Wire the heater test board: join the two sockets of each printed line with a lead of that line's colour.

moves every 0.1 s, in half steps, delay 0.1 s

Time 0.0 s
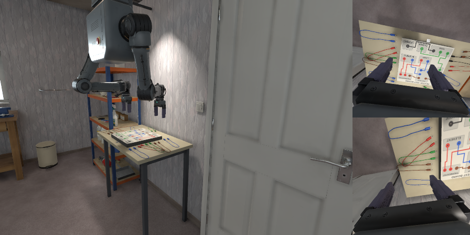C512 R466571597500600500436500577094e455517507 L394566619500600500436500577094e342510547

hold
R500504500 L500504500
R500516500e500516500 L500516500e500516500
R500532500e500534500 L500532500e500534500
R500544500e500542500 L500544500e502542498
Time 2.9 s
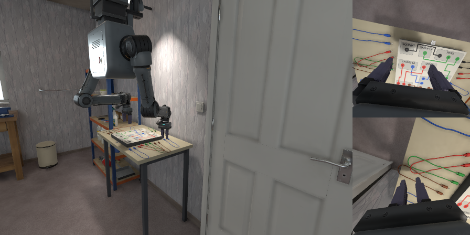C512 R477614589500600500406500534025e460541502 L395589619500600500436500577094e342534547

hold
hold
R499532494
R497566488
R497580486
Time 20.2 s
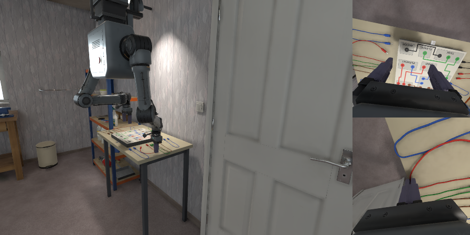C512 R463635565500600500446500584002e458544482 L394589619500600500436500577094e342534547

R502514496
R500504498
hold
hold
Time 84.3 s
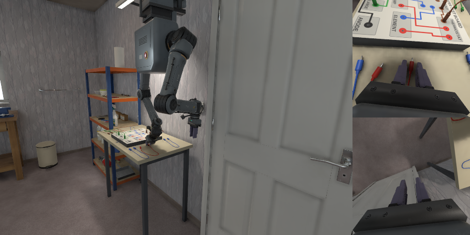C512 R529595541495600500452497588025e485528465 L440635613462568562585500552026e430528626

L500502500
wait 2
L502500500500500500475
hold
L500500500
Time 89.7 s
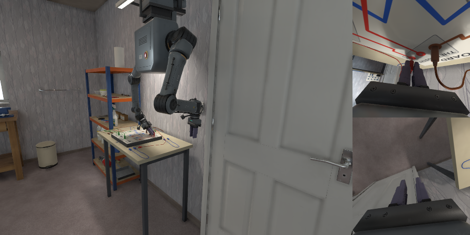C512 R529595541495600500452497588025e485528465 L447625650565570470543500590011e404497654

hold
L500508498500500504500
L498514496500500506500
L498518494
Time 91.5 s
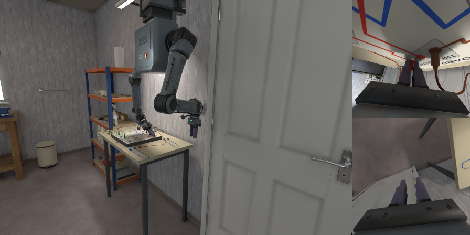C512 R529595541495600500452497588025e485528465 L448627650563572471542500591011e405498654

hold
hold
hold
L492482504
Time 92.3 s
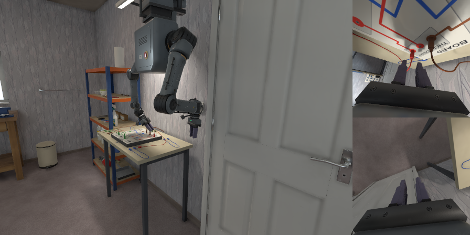C512 R529595541495600501452497588025e485528465 L444616652562573471542500591026e401487659

L533460478505472526500
L546490465508470536500
L548506463510474541500
L540498470515480545500
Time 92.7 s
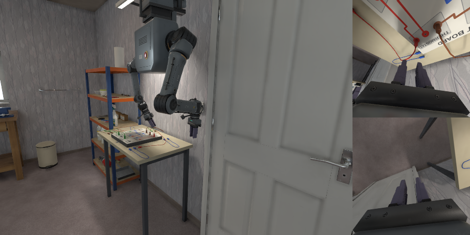C512 R529595541495600500452497588025e485528465 L451606647548587487522503598026e400472666

L533478476519488547500
L526470493525496547500
L519480511533504544500
L513494523534508536500e532548500
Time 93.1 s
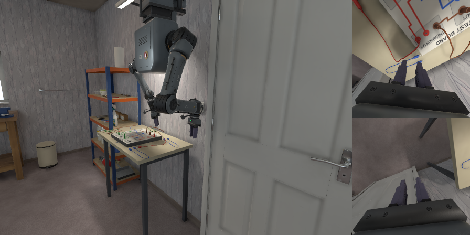C512 R529595541495600500452497588025e485528465 L457602643520598502514495599026e403472667

L510504531534510528500
L506506530525508521500
L501504514
hold
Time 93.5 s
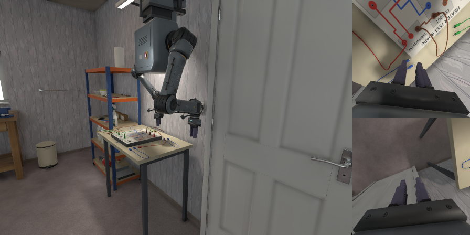C512 R529595541495600500452497588025e485528465 L460601649499597525524476594026e409482667

L498502502502500500500
hold
L500500498
B502503502
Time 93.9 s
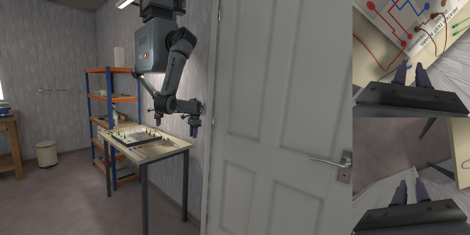C512 R529595541495600500452497588025e485528465 L459602649498596526524475594026e409483666

B508511507
B514519512
B514519513
B508510507
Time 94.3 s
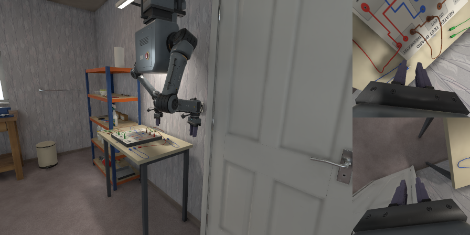C512 R529595550495600501450497586025e487528471 L457601656498596527522475594026e407483671

hold
hold
hold
hold
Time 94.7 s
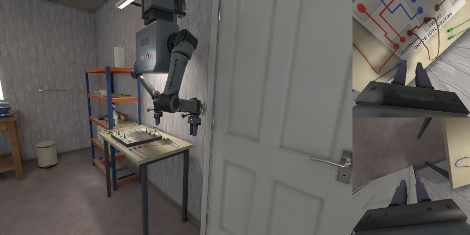C512 R529595551495600500449497586025e488528475 L457602657498596526521475594026e406483673

hold
hold
hold
L497492468496506500500
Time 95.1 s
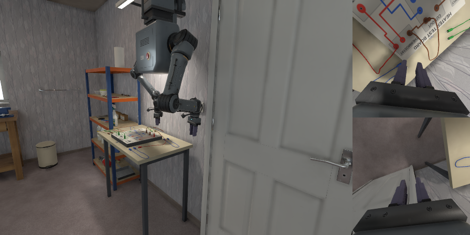C512 R529595551495600500449497586025e488528475 L457602658498596526521475594026e406483673

L494484432492512500500
L498470414492516500500
L508462410494516500500
L524484411498512500500
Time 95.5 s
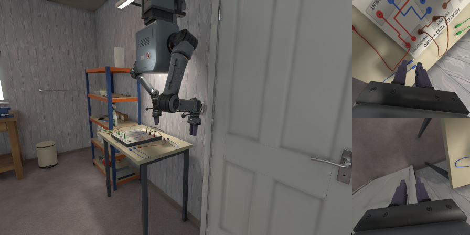C512 R529595551495600500449497586025e488528475 L457596643500598522530479593026e405483673

L534514413502506502500
L532526429506496508500
L529522451510488512500e499616400
L525518463510482514500e474616355
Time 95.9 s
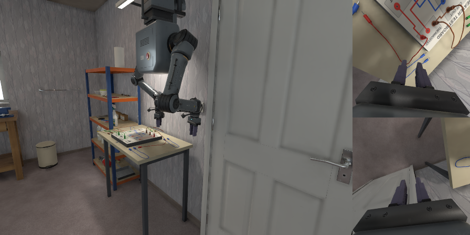C512 R529595551495600500449497586025e488528475 L462598627498597523533479592026e409498665

L505512474506480516500e456590331
L488504486502478518500e454560333
L478502495501478520500e468538355
L474508491499476522500e485524376
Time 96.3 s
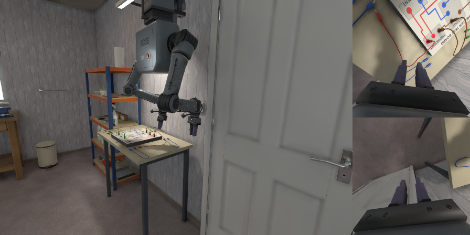C512 R529595551495600500449497586025e488528475 L464600621481595526520478596026e401519631

L464520483497470526500e501522386
L451536475491464530500
L447552469487462530500
L449558465485464526500
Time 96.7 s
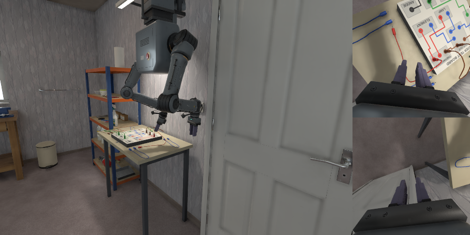C512 R529595551495600500449497586025e488528475 L455607616456589512499487599026e401524603

L455550467487470522500
L463540469486476516500
L471526473488480512500
L477516477490482510500
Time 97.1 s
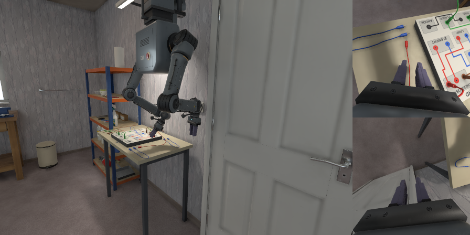C512 R529595551495600500449497586025e488528475 L445617609442581491479496598026e408526592

L481508480492486508500
L486502486494490506500
L492500494
hold
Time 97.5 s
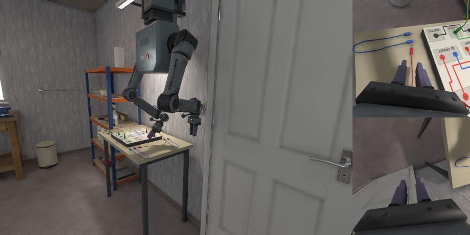C512 R529595551495600500449497586025e488528475 L442619605439577481470500595026e411527587

hold
hold
hold
L476510493500502502504
L450522485498504504500
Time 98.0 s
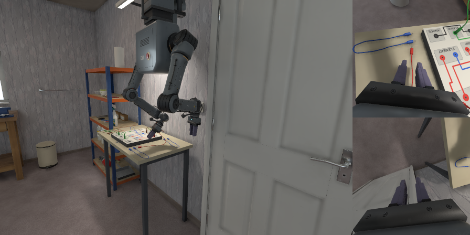C512 R529595551495600500449497586025e488528475 L441619605439577481470500595026e411527587

L434534482498508506500
L436540482498514508500
L452542485496516510500
L470542491496516510500
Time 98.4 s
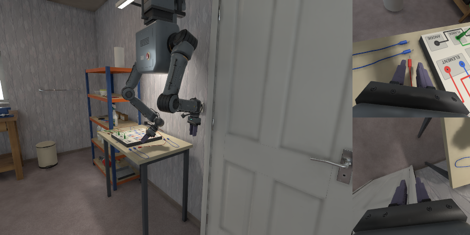C512 R529595552495600500449497586025e488528475 L428626601434573484477500597030e405525594

L486538498498510506500
L492530500
L496522500500500500500
L500516500
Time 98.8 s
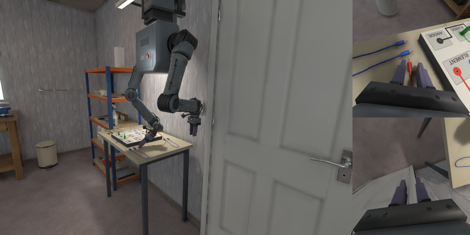C512 R529595552495600500449497586025e488528475 L423635600429569489484500599030e409528603

L502508500
L500502500
hold
hold
L500500500500500500470
L500500500
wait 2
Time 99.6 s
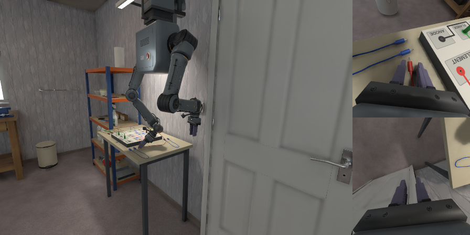C512 R529595551495600500449497586025e488528475 L424636600429569489484500599030e411528604

hold
hold
hold
hold
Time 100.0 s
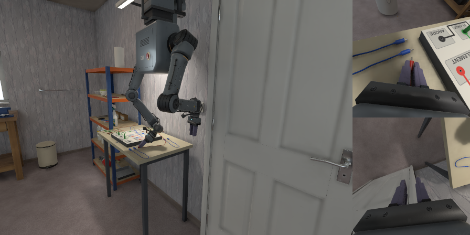C512 R529595551495600500449497586025e488528475 L424636600429569489484500599011e411528604

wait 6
L500496500
L502470500
L500440500500500496500
L496420502503500480500e423456460
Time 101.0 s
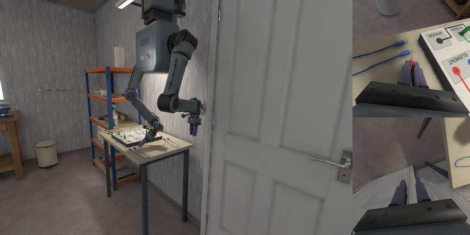C512 R530595552495600500449497586025e488528475 L424633600429570489484500599011e409528602

L494410508507500464500e397434475
L492416512507506458500
L494430510507512458500
L498444508503514460500e417408634
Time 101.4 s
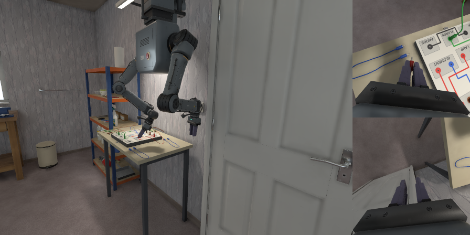C512 R529595551495600500449497586025e488528475 L423613602451587495487499599011e388514599

L498460506499514464500e450408653
L498468504499514466500e482410661
L494472510499516464500e506410656
L492476518499518460500
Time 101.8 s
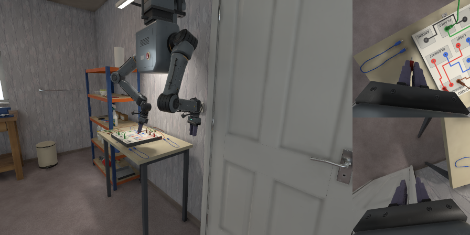C512 R529595551495600500449497586025e488528475 L423605603472596499497500600011e376495631

L493480526497520458500
L493486534497522454500e518434572
L491490538495524452500e526444565
L491494540493524452500e525454553
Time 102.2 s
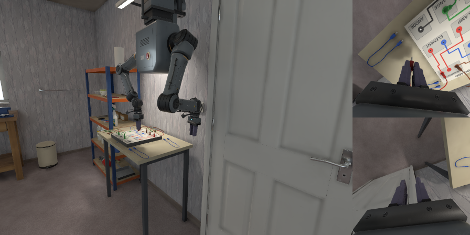C512 R529595551495600500449497586025e488528475 L421601609508600498515501599011e380478653

L493496540491524454500e525470539
L491498538489526456500e521478529
L493500538485528458500
L493502536483530458500
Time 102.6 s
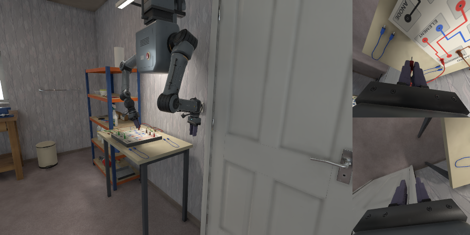C512 R529595551495600500449497586025e488528475 L419600618540591486534500594011e385471663

L493506536481530460500
L495512538479532465500
L497528534483534474500
L501554524492532488500
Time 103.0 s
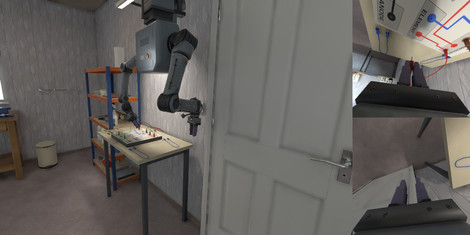C512 R529595552495600500449497586025e488528475 L418603627557573462556500583011e386473663

L502570514496524498500
L504564504498512500500
L500548500
L498532498
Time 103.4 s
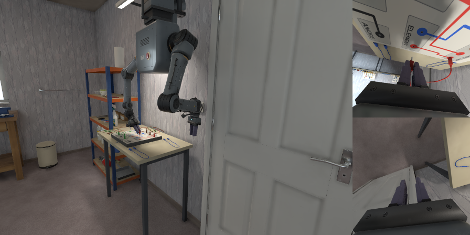C512 R530595552495600500449497586025e488528474 L418616629553570452567500574011e389486659

L500518500
L500508502
hold
L500500500
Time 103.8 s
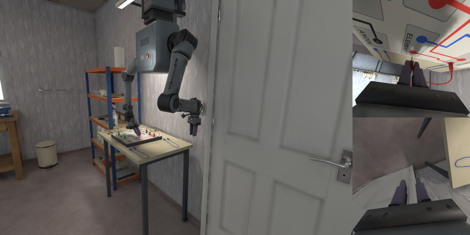C512 R529595551495600500449497586025e488528475 L418620629553570452567500574011e390490656

hold
hold
hold
hold
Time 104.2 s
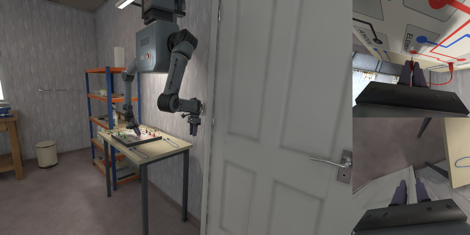C512 R529595551495600500449497586025e488528475 L418620629553570452567500574011e390490656

hold
hold
L500510500
L502518500
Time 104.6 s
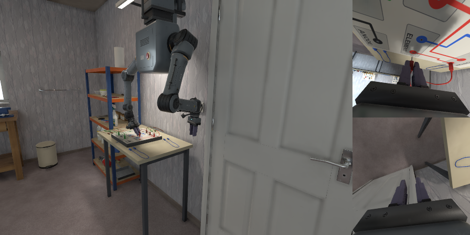C512 R529595552495600500449497586025e488528475 L418620629553570452567500574011e390490656

L504518500
L500514502
L498514500
L500512498
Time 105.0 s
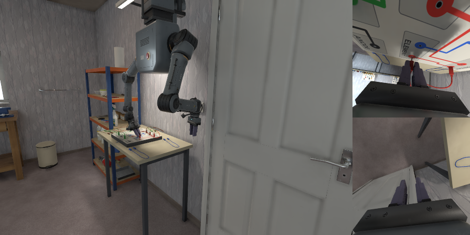C512 R529595552495600500449497586025e488528475 L418624630553570452567500574011e391494654

L500508500
hold
L502504500502500502500
hold
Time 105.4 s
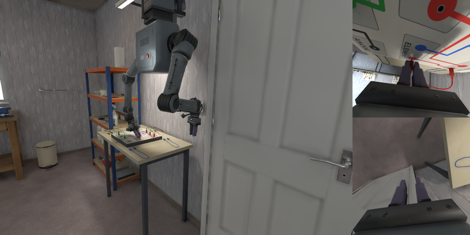C512 R529595552495600500449497586025e488528475 L418625629553570451567500574011e392496653

hold
L500510500502500502500
L500516500504500504500
L500518500
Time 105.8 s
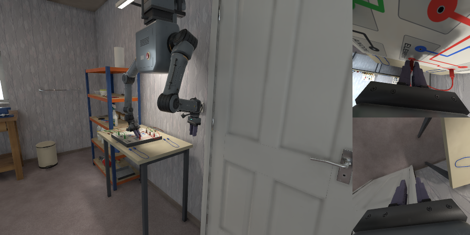C512 R529595552495600500449497586025e488528475 L418626629552570452567500574011e392496653

L502522500
L502520500
hold
hold
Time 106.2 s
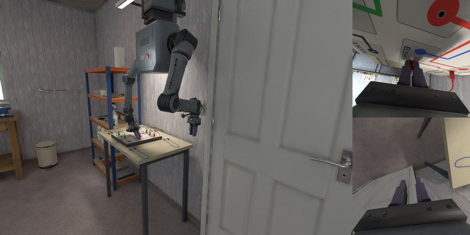C512 R529595552495600500449497586025e488528474 L418627629552570452568500574011e393498652

hold
hold
hold
L500506500
L502498500
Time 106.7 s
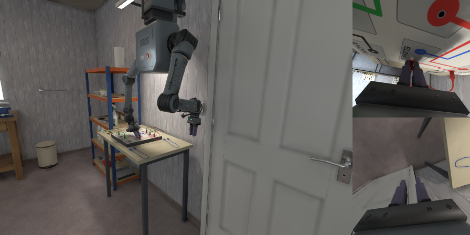C512 R529595552495600500449497586025e488528475 L418627629552570452568500574011e392498652

hold
hold
hold
L500498500
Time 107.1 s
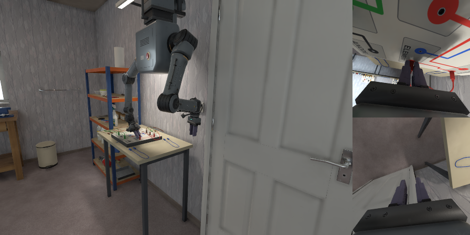C512 R529595551495600500449497586025e488528475 L418627629551572453567500574011e392497653

L500498500500500500514
hold
hold
hold
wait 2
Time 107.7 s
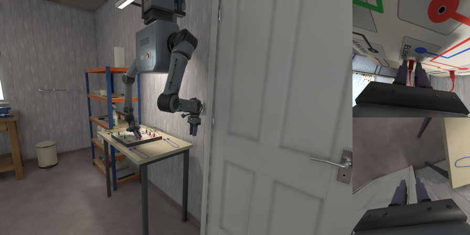C512 R529595551495600500449497586025e488528475 L419627629551572453567500574025e392496653

L498494502
L492468512
L489442524502500500500
L507430526508504508500
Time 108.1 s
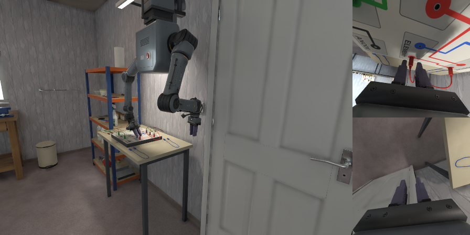C512 R530595551495600500449497586025e488528475 L418624630551572453567500574025e391493655

L536432515514508516500
L562450504525514523500
L572470498531518529500
L580482496533518531500
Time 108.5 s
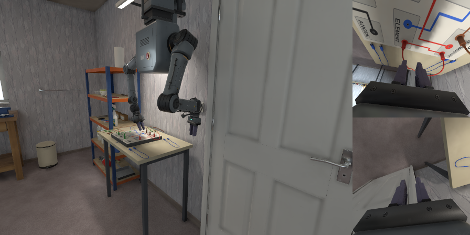C512 R529595552495600500449497586025e488528474 L426609634536585462573500568025e392475667

L586488498535518531500
L590494498537518529500
L592500500539518527500
L588504500541518527500
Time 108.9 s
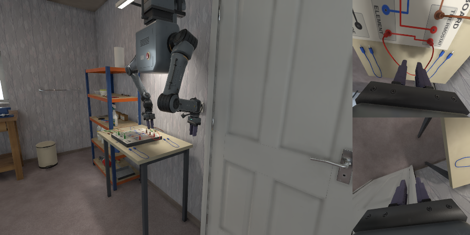C512 R529595552495600500449497586025e488528474 L446607633511598484582500557025e396476669

L584506502541518525500
L576510500541518523500
L568514500543518523500
L558520499545518521500
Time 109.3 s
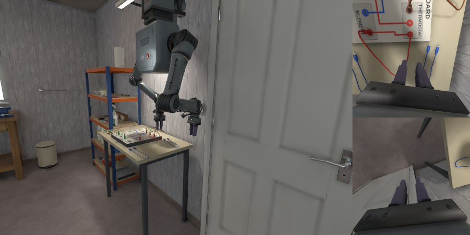C512 R529595552495600500449497586025e488528474 L462607634495599511588500547025e406499662

L550524499544518519500
L538530499544518519500
L530532501542516517500
L522532505534514513500
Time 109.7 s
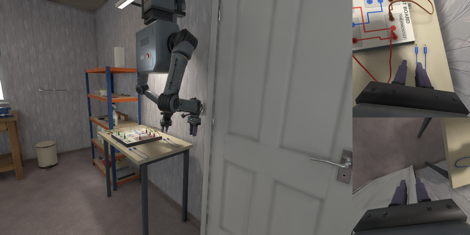C512 R529595551495600500449497586025e488528474 L474612633485588544594500533025e423518651

L514532510524510507500
L506528512514504504500
L500522508
L498512502
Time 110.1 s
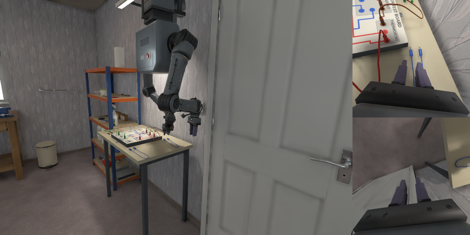C512 R530595551495600500449497586025e488528474 L478619636483576562597500526025e438523647

hold
L500500500
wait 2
L491514532502494500500
L482530562506486502500
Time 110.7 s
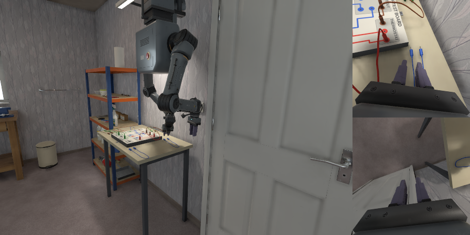C512 R529595551495600500449497586025e488528475 L477620636483577562597500526025e439523647

L482540568510474504500
L485546552512466504500
L491544530508474504500
L494538514504486502500
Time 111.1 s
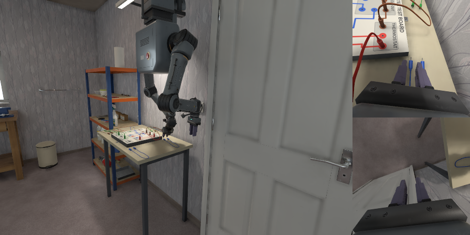C512 R529595552495600500449497586025e488528475 L474629649470572563590500544025e442524645

L498530504502494500500
L500522500
hold
L500502500
